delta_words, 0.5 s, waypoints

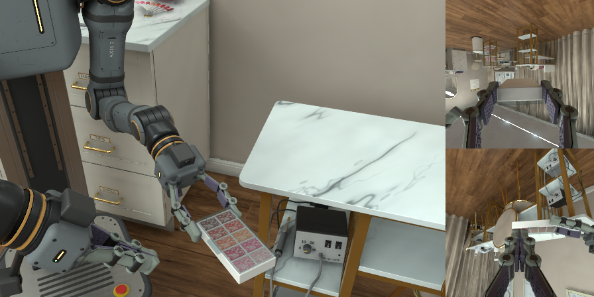R -97 432 386, 69 67 26, -35 0 94, 0. L -9 501 529, 52 32 -79, 84 0 55, 64. Camera 881, 1 56 83, 100 -1 0

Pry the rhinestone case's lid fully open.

R right 0 tipaway 0 open 1 L left 32 up 12 near 56 cw 13 close 12
